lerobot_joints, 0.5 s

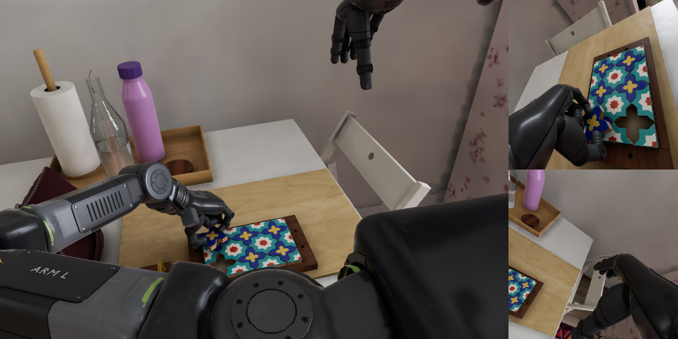R joints 130 14 -77 97 -93 102 -98, 436 22 409, 0 0 -100, 100 0 0, 96, tips 15 -12 123, 21 106 124, 4 106 125, -13 107 122, -28 104 102. L joints 98 70 -108 104 105 -40 -32, 475 281 55, 0 1 -100, -56 83 1, 17, tips 17 -24 107, 17 -68 108, 6 -44 67, -10 -42 60, -21 -40 54. Torso joints 206. Base. Camera -105 247 621, 82 -9 -57, -15 -99 -6
{"right_j1.pos": 129.6, "right_j2.pos": 14.3, "right_j3.pos": -77.3, "right_j4.pos": 97.0, "right_j5.pos": -93.4, "right_j6.pos": 102.0, "right_j7.pos": -98.2, "right_grip.pos": 100, "right_thumb_x.pos": 14.9, "right_thumb_y.pos": -12.0, "right_thumb_z.pos": 123.1, "right_index_x.pos": 21.1, "right_index_y.pos": 105.6, "right_index_z.pos": 124.2, "right_middle_x.pos": 3.9, "right_middle_y.pos": 106.3, "right_middle_z.pos": 125.3, "right_ring_x.pos": -12.5, "right_ring_y.pos": 106.7, "right_ring_z.pos": 121.6, "right_little_x.pos": -28.1, "right_little_y.pos": 104.4, "right_little_z.pos": 102.2, "left_j1.pos": 98.3, "left_j2.pos": 69.6, "left_j3.pos": -107.7, "left_j4.pos": 104.3, "left_j5.pos": 104.8, "left_j6.pos": -40.1, "left_j7.pos": -32.0, "left_grip.pos": 17, "left_thumb_x.pos": 17.2, "left_thumb_y.pos": -24.4, "left_thumb_z.pos": 106.5, "left_index_x.pos": 17.4, "left_index_y.pos": -68.2, "left_index_z.pos": 107.8, "left_middle_x.pos": 6.2, "left_middle_y.pos": -43.8, "left_middle_z.pos": 67.5, "left_ring_x.pos": -9.6, "left_ring_y.pos": -41.7, "left_ring_z.pos": 59.8, "left_little_x.pos": -21.5, "left_little_y.pos": -40.3, "left_little_z.pos": 54.2, "t1.pos": 206.1, "forward.pos": 0.0, "left.pos": 0.0, "turn_left.pos": 0.0}

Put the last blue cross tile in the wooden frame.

{"right_j1.pos": 129.5, "right_j2.pos": 14.3, "right_j3.pos": -77.4, "right_j4.pos": 96.9, "right_j5.pos": -93.5, "right_j6.pos": 101.9, "right_j7.pos": -98.3, "right_grip.pos": 100, "right_thumb_x.pos": 14.9, "right_thumb_y.pos": -12.0, "right_thumb_z.pos": 123.1, "right_index_x.pos": 21.1, "right_index_y.pos": 105.6, "right_index_z.pos": 124.3, "right_middle_x.pos": 3.9, "right_middle_y.pos": 106.3, "right_middle_z.pos": 125.3, "right_ring_x.pos": -12.6, "right_ring_y.pos": 106.7, "right_ring_z.pos": 121.6, "right_little_x.pos": -28.2, "right_little_y.pos": 104.3, "right_little_z.pos": 102.2, "left_j1.pos": 98.1, "left_j2.pos": 77.4, "left_j3.pos": -111.4, "left_j4.pos": 121.1, "left_j5.pos": 75.0, "left_j6.pos": -35.7, "left_j7.pos": 6.4, "left_grip.pos": 2, "left_thumb_x.pos": 17.3, "left_thumb_y.pos": -28.4, "left_thumb_z.pos": 105.6, "left_index_x.pos": 18.1, "left_index_y.pos": -63.9, "left_index_z.pos": 106.1, "left_middle_x.pos": 6.2, "left_middle_y.pos": -45.1, "left_middle_z.pos": 62.7, "left_ring_x.pos": -10.3, "left_ring_y.pos": -42.9, "left_ring_z.pos": 56.4, "left_little_x.pos": -21.5, "left_little_y.pos": -41.3, "left_little_z.pos": 52.2, "t1.pos": 206.0, "forward.pos": 0.0, "left.pos": 0.0, "turn_left.pos": 0.0}
